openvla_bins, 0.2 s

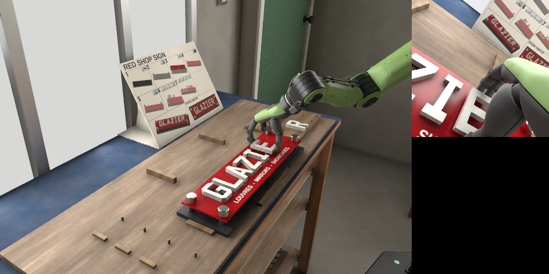R 176 20 1080, -1 89 45, -83 -26 49, 65, tips 15 7 124, 24 86 125, 6 87 125, -10 43 56. Base. Camera 579, 1 -89 -45

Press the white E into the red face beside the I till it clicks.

128 131 130 126 127 130 132 128 128 128 128 128 128 128 128 128 128 128 128 128 128 128
